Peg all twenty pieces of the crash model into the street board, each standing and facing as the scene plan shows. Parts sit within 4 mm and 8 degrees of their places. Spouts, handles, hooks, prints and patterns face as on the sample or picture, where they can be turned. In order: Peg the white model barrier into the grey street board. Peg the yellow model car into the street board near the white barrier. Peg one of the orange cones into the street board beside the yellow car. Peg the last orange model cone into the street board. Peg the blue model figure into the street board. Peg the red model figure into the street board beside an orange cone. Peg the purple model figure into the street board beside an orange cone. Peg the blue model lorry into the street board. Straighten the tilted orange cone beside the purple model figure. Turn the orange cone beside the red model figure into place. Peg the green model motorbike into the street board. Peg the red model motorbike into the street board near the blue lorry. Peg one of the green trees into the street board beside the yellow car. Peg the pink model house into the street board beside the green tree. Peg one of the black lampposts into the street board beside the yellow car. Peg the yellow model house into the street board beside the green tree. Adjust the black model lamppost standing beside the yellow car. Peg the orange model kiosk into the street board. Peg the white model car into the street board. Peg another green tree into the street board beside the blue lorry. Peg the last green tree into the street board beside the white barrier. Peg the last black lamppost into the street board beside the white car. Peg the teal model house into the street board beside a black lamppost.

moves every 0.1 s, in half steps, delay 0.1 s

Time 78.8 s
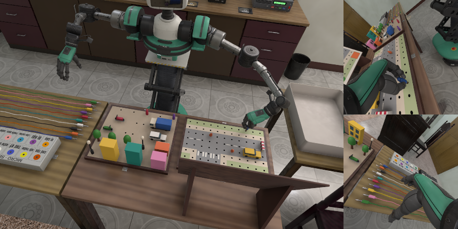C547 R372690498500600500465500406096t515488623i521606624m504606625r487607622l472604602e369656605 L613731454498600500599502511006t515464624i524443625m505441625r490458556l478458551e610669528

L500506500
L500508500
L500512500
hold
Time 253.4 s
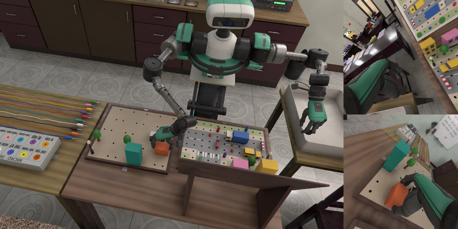C547 R497729412499600501401499516063t515508624i524586625m506586625r490540565l479539559e480665480 L657691420500600500499500600025t515473624i524433625m507433625r490460566l478461560e697660517

R500494500m500490499r500500497
R500488500r500500497l500500498
R500476500t501518498r500500497l500500498
R500468502500498500500
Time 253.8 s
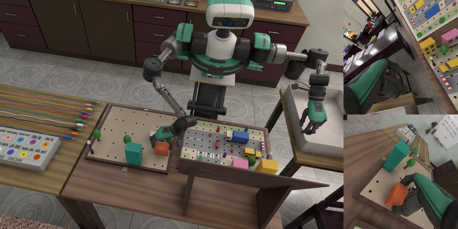C547 R497728412499600501401499516062t515509625i523586625m506586625r490540561l479539555e480665480 L657691420500600500499500600025t515473624i524433625m507433625r490460566l478461560e697660517

R504462506500490500500r500501497l500501498
R508464510500482500500
R514470516500472500500e474476516
R518476522500466500500r499501498l500501498e470476520
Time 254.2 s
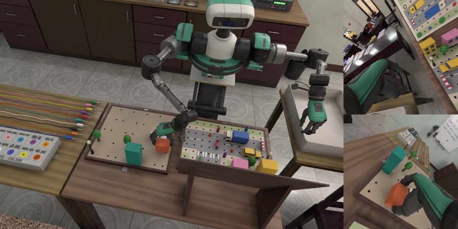C547 R498722413499600501401499512062t515509625i523586625m506586625r491540558l479540553e478662481 L657691420500600500499500600025t515473624i524433625m507433625r490460566l478461560e697660517

R518482524500462500500
R516486522500464500500
R512492514500476498500r500502499l500501499
hold
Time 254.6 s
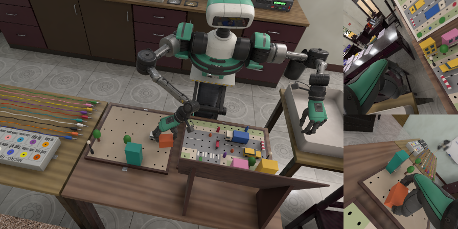C547 R501718417499600500401499484062t515509625i523586625m506586625r490541556l478541551e471658485 L657691420500600500499500600025t515473624i524433625m507433625r490460566l478461560e697659517

hold
hold
R508496510500484500500
R514492518500468500500
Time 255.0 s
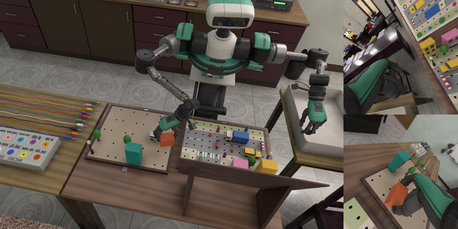C547 R502717418500600500402500480062t515509625i523586625m506586625r490543556l478542551e470658486 L657691420500600500499500600025t515473624i524433625m507433625r490460566l478461560e697659517

R518490524500462500500
R518492524500462500500
R518494524500460500500e474490524
R518494522500460500500e476488524
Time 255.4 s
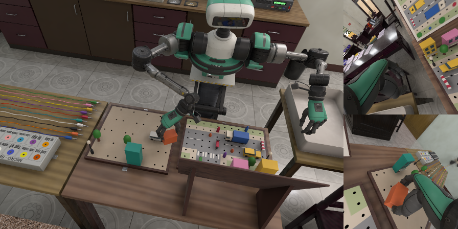C547 R505716422500600500410500457062t515509625i523586625m506586625r490543556l478542551e466657490 L657690420500600500499500600025t515473624i524433625m507433625r490460566l478461560e697659517

R520494522500462500500e474490526
R520494522500462500500e476494526
R518496524500460500500e478496526
R518494524500460500500
